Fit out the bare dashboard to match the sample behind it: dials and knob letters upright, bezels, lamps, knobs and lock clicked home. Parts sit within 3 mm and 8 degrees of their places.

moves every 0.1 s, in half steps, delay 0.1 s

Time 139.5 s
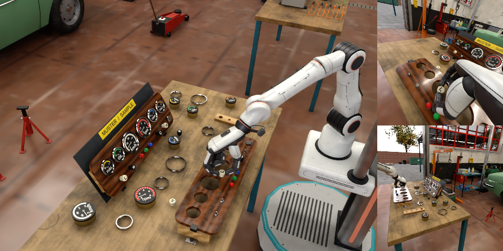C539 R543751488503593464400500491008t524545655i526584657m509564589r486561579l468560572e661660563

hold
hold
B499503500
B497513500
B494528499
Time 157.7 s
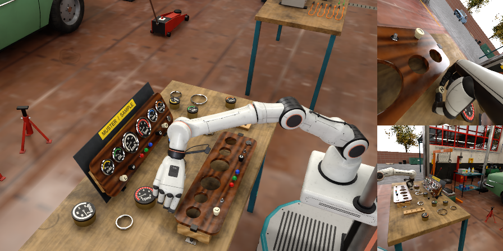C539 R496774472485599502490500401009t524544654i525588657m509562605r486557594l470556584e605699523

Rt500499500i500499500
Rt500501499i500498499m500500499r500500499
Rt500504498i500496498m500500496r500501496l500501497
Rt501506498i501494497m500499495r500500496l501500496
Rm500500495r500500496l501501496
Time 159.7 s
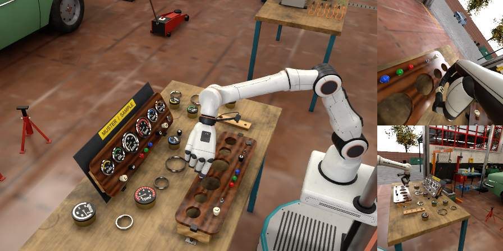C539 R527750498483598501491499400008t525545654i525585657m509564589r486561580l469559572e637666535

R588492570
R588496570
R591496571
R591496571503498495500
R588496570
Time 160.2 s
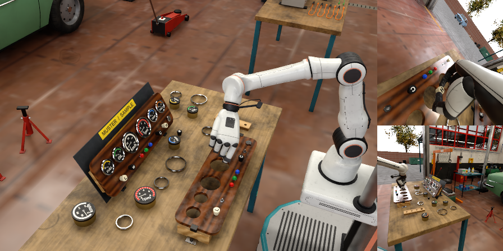C539 R551749517483598500493499400008t525545654i525585657m509564589r486561580l469559572e658658539

R588500570501498496500
R588502568501496496500
R571510555
R546526537
R523528517
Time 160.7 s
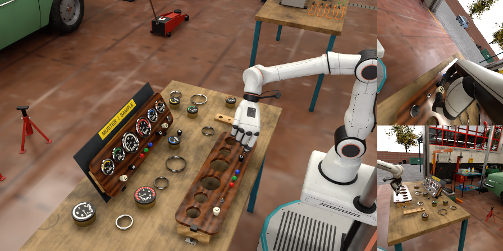C539 R570751533482598500494499400008t525545654i525585657m509564589r486561580l469559572e672656539

R508516506
hold
hold
hold
hold
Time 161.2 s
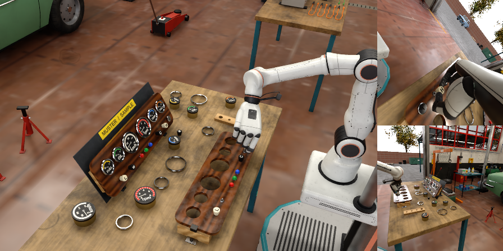C539 R571754534484599501495500400008t525545654i525585657m509564589r486561580l469559572e671656539

hold
hold
R500500500
hold
hold
R502498501
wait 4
R499506504
R497514507500498500500
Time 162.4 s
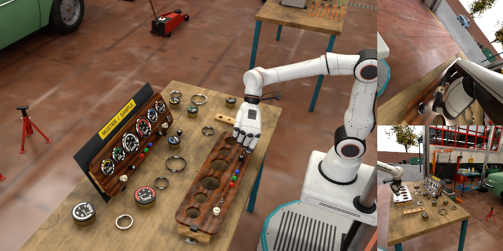C539 R570754534484599501495500400008t525545654i525585657m509564589r486561580l469559572e670656540

R499518504
R502514501
R502508500
hold
hold
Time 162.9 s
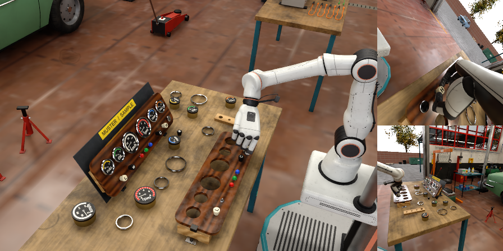C539 R570758534485599501495500400008t525545654i525585656m509564589r486561580l469559572e668656540

hold
R502498501
hold
R502500501t501509497i502491496m500500501
R502508501t502515494i503485492m500500502r500499501l501499501
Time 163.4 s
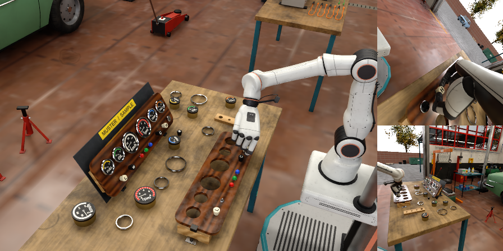C539 R570758534484599501495500400008t525545654i525585656m509564589r486561580l469559572e669656540

R502514501t502520492i504481490
R500518502m500500501r499500500
R502520501t502520492i503480490m500500499l500501499
R502518501t503519493
Rr500501499
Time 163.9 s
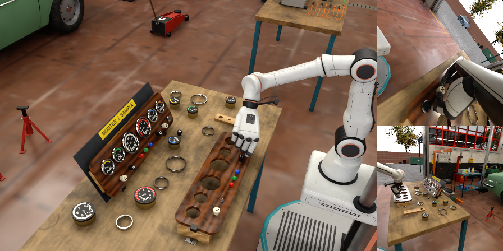C539 R570760534484599501495500400006t523547653i525584655m509564590r485561580l469559573e668656540

hold
hold
R502508501t503517494i503483493
R502500501t503515495i503485494
R502494501t503514495i503486494
R502490501t502513495i502487494
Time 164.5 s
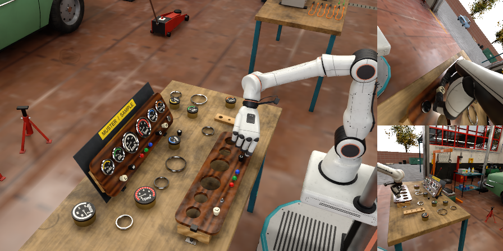C539 R570759534485599501495500400006t524547654i526585656m509564589r486561580l469560572e668656540

R502490500t502512495i502487494
hold
Ri502488494
Rt502512495
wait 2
Rt501506497i501494497
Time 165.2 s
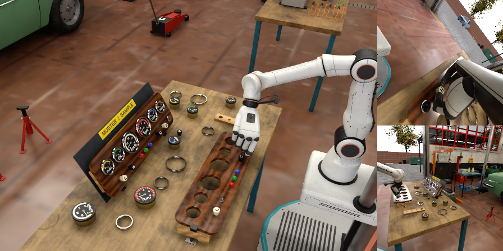C539 R570759534484599501495500400007t524546655i525585657m509564589r486561580l469560572e668656540

Rt500500499i500499500
Rt500499500i500501500
R502494501t500499500i500502500
Rt500499500i500502499
Rt500498499i500502499
Rt500495499i499506499m500499506r500497504l501498504
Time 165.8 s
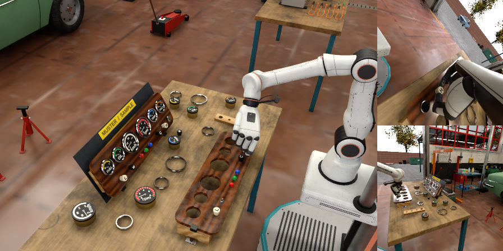C539 R570758534484599501495500400011t524543655i525588657m509564589r486561580l469560572e669656540

Rt500496500m500499508r500498504l500498504
Rt500498500m500499508r500497509l501497508
Rm499500508r500499507l500499505
Rm499499508l501500505
Rr500500503l501500502
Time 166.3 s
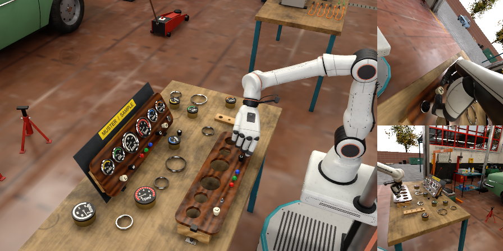C539 R570758534484599501495500400017t524540654i524593656m509562602r486558589l469557581e669656540

Rm500500503r500500503l501500502
Rr500500503l500500502
Rm500500501l500500502
R502486501t500498500i500502500m500500501r500499502
R502464501l501499501
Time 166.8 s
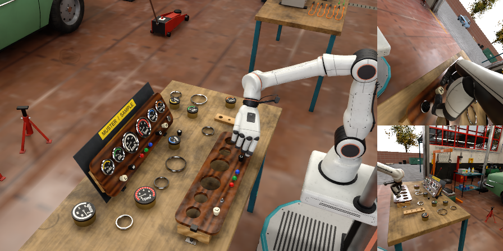C539 R570757534484599501495500400017t524539654i524594656m509561605r486558593l469556584e669656540

R484458512l501499501
R452474532499498504500
R427496546499498506500
R416510555499498506500
R414516555500498508500
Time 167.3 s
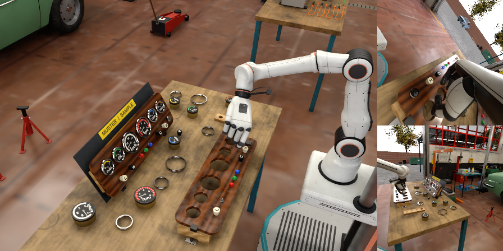C539 R556752543481598500497500400019t524538654i524596656m509562605r486557594l470555585e658659544

R415518557500498510500
R416516555500496510500
R416516555501496512500
R416516555503498512500
R415516557503498512500
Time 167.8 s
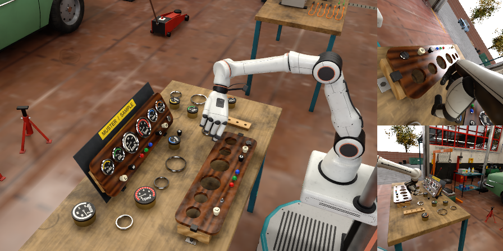C539 R532756558474597499500499400019t524538654i524596656m509562605r486557594l470555585e636669554

R415516557501498512500
R414518555500498510500
R414516555503498512500
R416516555503498512500
R427514548501498512500
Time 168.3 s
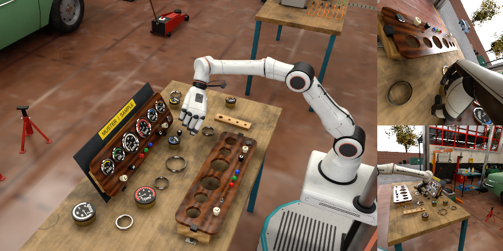C539 R508761573467594498503499400019t524538654i524596656m509562605r486557594l470555585e617689565

R443512538
R465506525502500508500
hold
R498498500
hold
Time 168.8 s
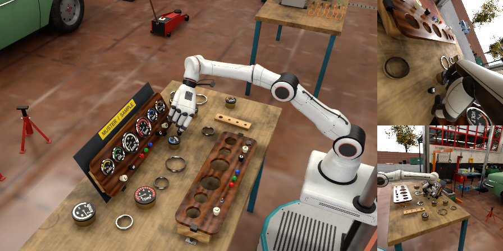C539 R499762578463593498504500400019t524538654i524596656m509562605r486557594l470555585e610700569

hold
hold
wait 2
R499522496
R498544492
R498550492
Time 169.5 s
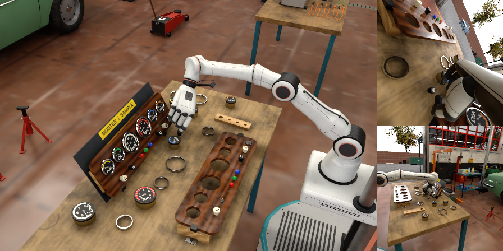C539 R498766577463593499504500400019t524538654i524596656m509562605r486557594l470555585e610700569

R501538498
R502522501
hold
hold
hold
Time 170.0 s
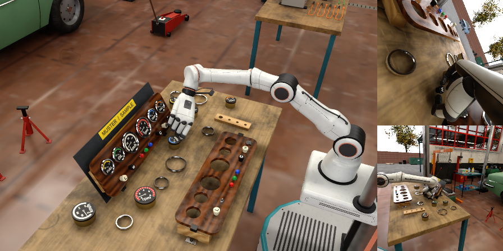C539 R498773577463593499504500400019t524538654i524596656m509562605r486557594l470555585e610701569

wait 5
Rt501504500i500497500
Rt500506500i500495500
hold
Rt500503500i500495500
Ri500495500
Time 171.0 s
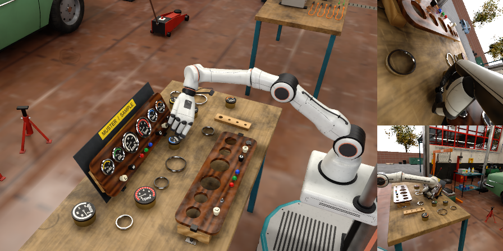C539 R498773577463593499504500400011t524544654i524591657m509562605r486557594l470555585e610701569

Ri501495500
Rt500502500i500495500
Rt500503500i501495500
Rt500499500i500499499
Rt501502499i501497498m500500499r500500498l500500499
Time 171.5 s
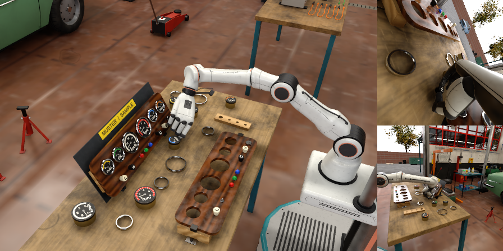C539 R498773577463593499504500400008t524545655i525586657m509561605r486557594l470555585e610701569

Rt501505498i501495497m500500495r500500496l501500496
Rt501507497i501493497r500500496
Rm500500495r500500496l501501496
Rt501507497i501493497m500500496r500500496l501501496
Rm500500496r500500496
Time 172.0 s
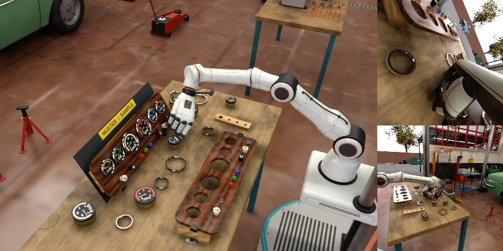C539 R498773577463593499504500400007t525546654i525585656m509562599r486557588l470556579e610701569

Rt500507498m500500496r500501496l500501497
Rm500500496r500501496l500501497
R503494497m500500496r500501496l500501497
R504474493m500500496r500501496l500501497
R507452486
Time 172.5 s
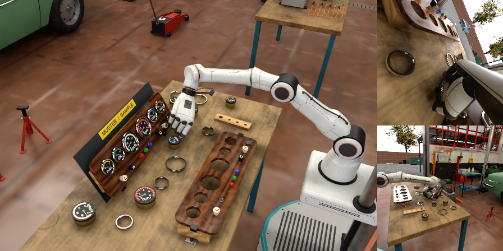C539 R498772576463593498504500400006t524546654i525585656m509562592r486558582l470558574e610699568

R516452463500508500500m500501497r499502498l500501498
R525466441500518498500
R532472425502522500500m500502498r499502499l500501499
R537474413500524500500
R541476404500524500500r500502499
